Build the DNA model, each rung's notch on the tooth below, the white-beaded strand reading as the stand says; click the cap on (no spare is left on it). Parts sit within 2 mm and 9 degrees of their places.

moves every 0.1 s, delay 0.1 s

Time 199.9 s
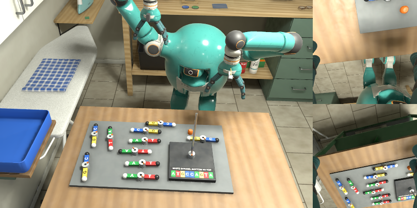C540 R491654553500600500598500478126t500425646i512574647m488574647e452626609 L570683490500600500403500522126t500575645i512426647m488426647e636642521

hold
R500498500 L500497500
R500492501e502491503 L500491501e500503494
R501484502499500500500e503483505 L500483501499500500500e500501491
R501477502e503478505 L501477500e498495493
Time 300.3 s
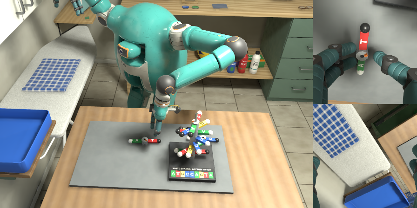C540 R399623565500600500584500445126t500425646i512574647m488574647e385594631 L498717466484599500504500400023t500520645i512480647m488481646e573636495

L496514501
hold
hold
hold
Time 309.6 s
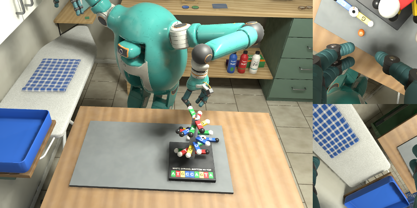C540 R399623565500600500584500445126t500425646i512574647m488574647e385594631 L537689475499600506413502451028t500523645i512478647m488478647e595631521

L500550512497489499500
L500547509497490499500
L500541506498493499500
L500534504499495499500
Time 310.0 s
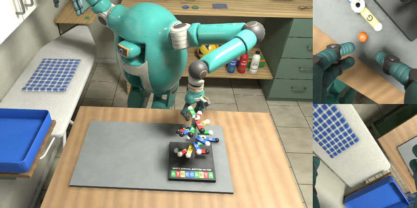C540 R399623565500600500584500445126t500425646i512574647m488574647e385593632 L537710480500600501422500438028t500523645i512478647m488478647e596632523

L500526502
L500518501
L500509500
hold
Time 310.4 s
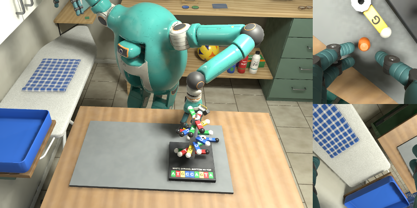C540 R399623565500600500584500445126t500425646i512574647m488574647e385593632 L537722482500600500424501435028t500523645i512478647m488478647e594632519

L500500500
hold
L500500500500499500500
L500502500500496500500
L500505500500494500500
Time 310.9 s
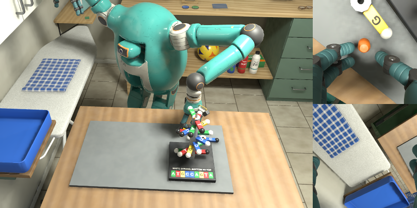C540 R399623565500600500584500445126t500425646i512574647m488574647e385593632 L537723482500600500425500434028t500523645i512478647m488478647e594633519

L500509500500494500500
L501511500500494500500
L500513499
L500513499
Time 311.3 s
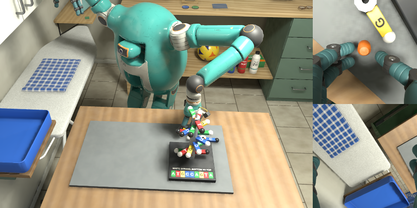C540 R399623565500600500584500445126t500425646i512574647m488574647e385593632 L537726482500600500431500428028t500523645i512478647m488478647e593633517

L500510500
L500507500
hold
hold
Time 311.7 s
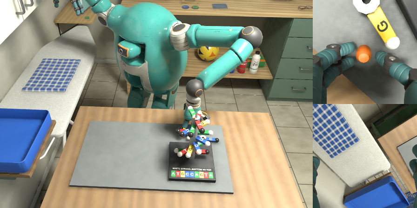C540 R399623565500600500584500445126t500425646i512574647m488574647e385593632 L537731482500600500432500427028t500523645i512478647m488478647e592634515

hold
Lt500495500i500505500m500505500
hold
Li500505500m500505500
Lt500495500i500505500m500505500
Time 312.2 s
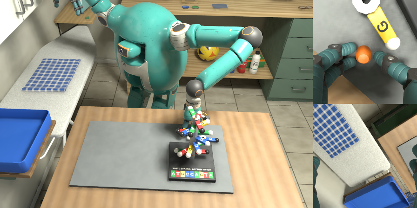C540 R399623565500600500584500445126t500425646i512574647m488574647e385593632 L537731482500600500432500427022t500520645i512481647m488481647e592634515

Lt500495500i500505500m500505500
Li500505500m500505500
Lt500499499i500501499m500501499
Lt500494497i500505498m500505498
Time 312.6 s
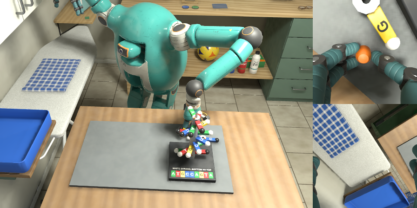C540 R399623565500600500584500445126t500425646i512574647m488574647e385593632 L537731482500600500431500427015t500517646i512485647m488485647e592634515

Lt500488495i500509496m500509496
Lt500485494i500511496m500511496
L500496501i500511496
L500487501i500512495
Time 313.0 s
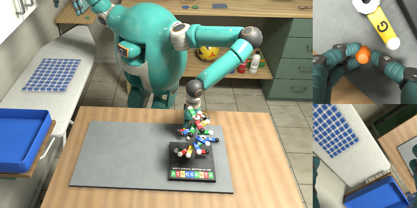C540 R399623565500600500584500445126t500425646i512574647m488574647e385593632 L537731482500600500431500427012t500515645i512486646m488486646e592634515

L500477500m500511496
L500467500
L500459500i500511496m500510496e510499516
L500452499
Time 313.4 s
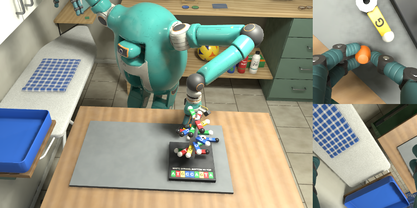C540 R399623565500600500584500445126t500425646i512574647m488574647e385593632 L537721482500600500432500427011t500515645i512486646m488487646e594632519

L500447499
L501445500
L500446499
L500445498
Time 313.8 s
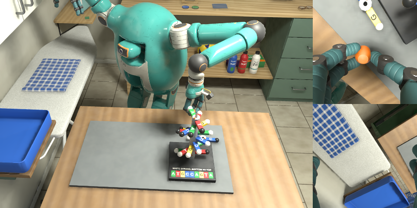C540 R399623565500600500584500445126t500425646i512574647m488574647e385593632 L537699481500600500432500427011t500515645i512486646m488487646e598632525

L499446493
L499449485
L498455475
L497463465
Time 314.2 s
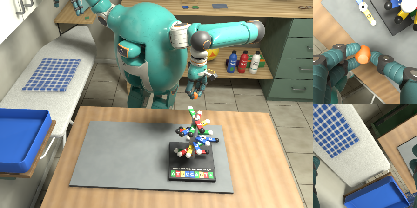C540 R399623565500600500584500445126t500425646i512574647m488574647e385593631 L537673476500600500432500427011t500515645i512486646m488487646e594630520

L496474457500500500500
L496485451
L497493452
L497499457
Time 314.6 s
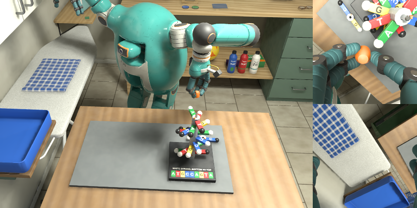C540 R399623565500600500584500445126t500425646i512574647m488574647e385593631 L536663460500600501432500427011t500515645i512486646m488487646e586629510

L497501466e480496484
L498502475
L499502484
L500505493
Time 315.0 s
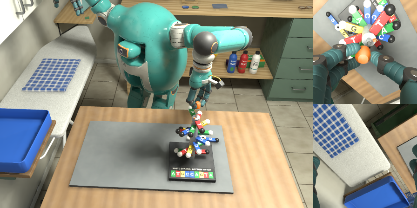C540 R399623565500600500584500445126t500425646i512574647m488574647e385594632 L535663444500600500432500427011t500515645i512486646m488487646e576627501

hold
hold
hold
L500504500
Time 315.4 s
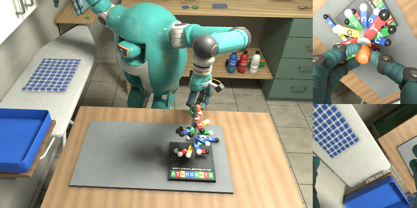C540 R399623565500600500584500445126t500425646i512574647m488574647e385594632 L535664443500600500432500427011t500515645i512486646m488487646e576628501

L500507500
L500507500
L500507500501500499500
L500507500
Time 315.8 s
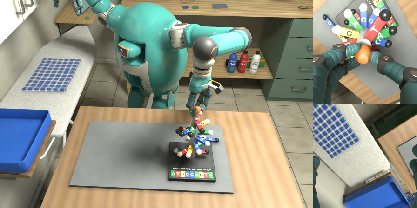C540 R399623565500600500584500445126t500425646i512574647m488574647e385594631 L535666443500600500432500427011t500515645i512486646m488487646e577628502

L499507500500500500500
L500507500
L500506500
L500504500
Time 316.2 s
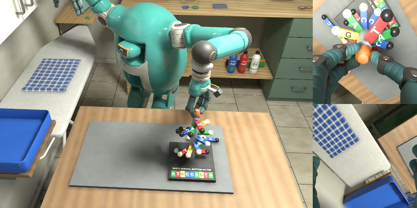C540 R399623565500600500584500445126t500425646i512574647m488574647e385594631 L535669443501600501432501427011t500515645i512486646m488487646e577629502

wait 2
Lt500493497i500506498m500505498
Lt500499500i500501500m500501500
Lt500502500i500498500m500499500
Lt500503500i500497500m500497500
hold
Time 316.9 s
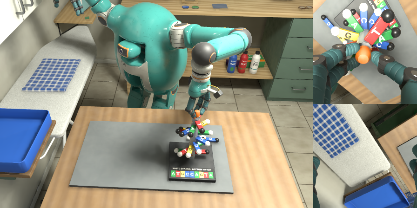C540 R399623565500600500584500445126t500425646i512574647m488574647e385594631 L535670443501600501432501427014t500516645i512485646m488486646e578629502

hold
hold
Li500499500m500498500
L500497500t500501500
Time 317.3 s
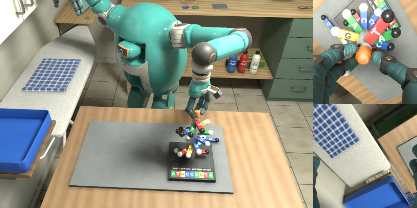C540 R399623565500600500584500445126t500425646i512574647m488574647e385594631 L535670443501600501432501427018t500518645i512483646m488483646e578629502

L500492500499500500500
L500492500
L500496501
hold
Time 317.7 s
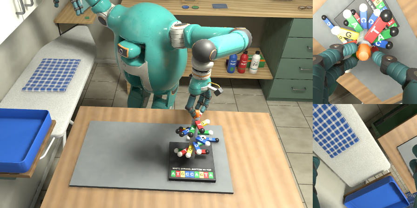C540 R399623565500600500584500445126t500425646i512574647m488574647e385593632 L535668443501600500432500427020t500519645i512482646m488482646e577628502

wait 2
Lt500496500i500504500m500504500
L500499500
Li500504500m500504500
Lt500496500i500505500m500504500
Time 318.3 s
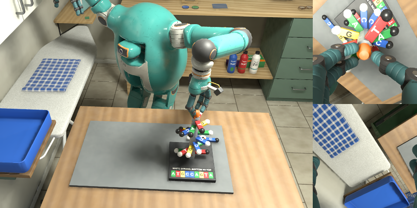C540 R399623565500600500584500445126t500425646i512574647m488574647e385594631 L535667443501600500432500427015t500517645i512484646m488484646e577628502

Lt500496500m500504500
Lt500498500i500502500m500504500
Lt500501500i500499500m500504500
Lm500505500
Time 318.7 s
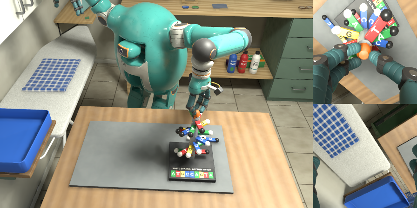C540 R399623565500600500584500445126t500425646i512574647m488574647e385593632 L535667443501600500432500427010t500514646i512487647m488488646e577628502

Lt500495498i500505498m500502499
Lt500492497i500506498m500502498
Lt500493498
Li500504499m500502499
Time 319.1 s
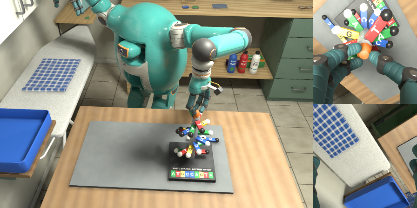C540 R399623565500600500584500445126t500425646i512574647m488574647e385594631 L535667443501600500432500427007t500513645i512488646m488490646e577628502

L500502500t500496499m500503499
L500506500
L501510500
L501513499
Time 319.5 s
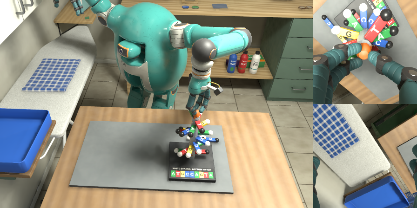C540 R399623565500600500584500445126t500425646i512574647m488574647e385593632 L534668443501600499432500427007t500513645i512488646m488490646e578628502

L501516499501500500500
L501518499
L501519499
hold
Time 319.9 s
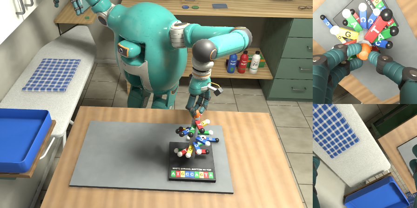C540 R399623565500600500584500445126t500425646i512574647m488574647e385593631 L535668443500600498432499427007t500513644i512488646m488490645e578629502

L501516499
L501512499
L501507499
L501502499
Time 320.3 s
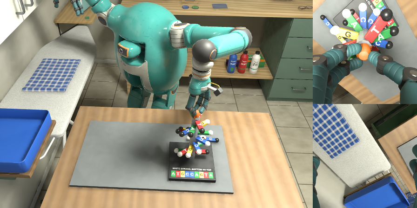C540 R399623565500600500584500445126t500425646i512574647m488574647e385594631 L535668443500600499432499427007t500513644i512487645m488490645e578629502

L501500499
L501498500
L501498500
hold
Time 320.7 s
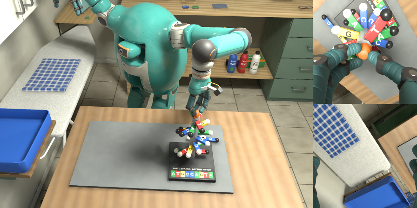C540 R399623565500600500584500445126t500425646i512574647m488574647e385594631 L535668443501600500432500427007t500513645i512487647m488489646e577629502

Lt500495498
Lt500494498i500505498m500505498
Li500506498
L500500499t500497499i500503499m500501499
L500498499t500511501i500489501m500488501
L500495500t500525501i500477501m500476501
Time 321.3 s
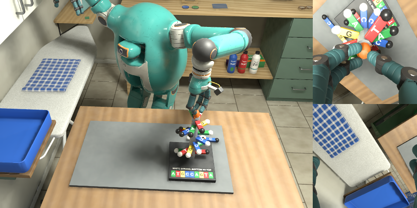C540 R399623565500600500584500445126t500425646i512574647m488574647e385593632 L535667443501600500432500427006t500512645i512488647m488489646e577629502

L500491500t500531500i500471500m500470500
L500487502i500477500m500477500
L500485505t500512499i500487499
L499485512
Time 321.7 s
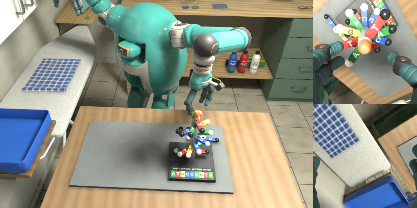C540 R399623565500600500584500445126t500425646i512574647m488574647e385593632 L535661444501600500432500427066t500543645i512459647m488459647e577628501

L499487521
L499491531
L499494540
L499495544
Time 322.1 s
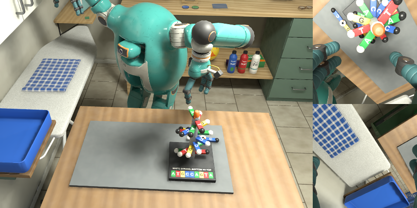C540 R399623565500600500584500445126t500425646i512574647m488574647e385593632 L534657454501600499432500427069t500544645i512457647m488458647e580627505

L499496544
L498497540
L498498535
L499499527
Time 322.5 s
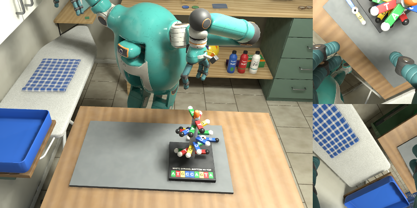C540 R399623565500600500584500445126t500425646i512574647m488574647e385593632 L533655474501600499432500427069t500544645i512457647m488458647e589628514

L499499520
L499499513
L500500505
hold
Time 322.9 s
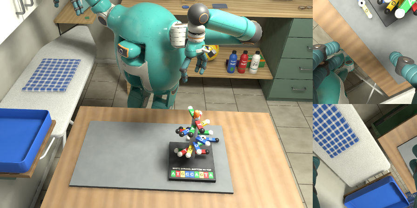C540 R399623565500600500584500445126t500425646i512574647m488574647e385593631 L533655481500600500432500427069t500544645i512457647m488458647e591628516

hold
hold
hold
hold
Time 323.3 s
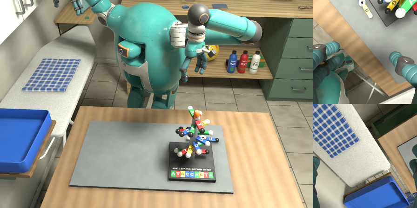C540 R399623565500600500584500445126t500425646i512574647m488574647e385594631 L533655480500600500432500427069t500544645i512457647m488458647e591628516

hold
hold
hold
hold
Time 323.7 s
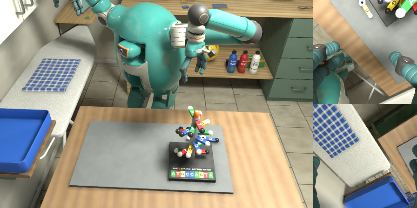C540 R399623565500600500584500445126t500425646i512574647m488574647e385594632 L533655480500600500432500427069t500544645i512457647m488458647e591628516

hold
hold
hold
hold
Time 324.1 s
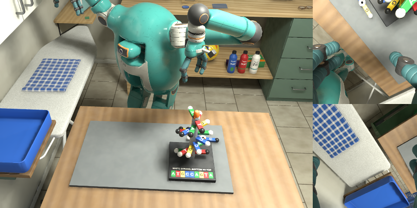C540 R399623565500600500584500445126t500425646i512574647m488574647e385594632 L533655480500600500432500427069t500544645i512457647m488458647e591628516

done
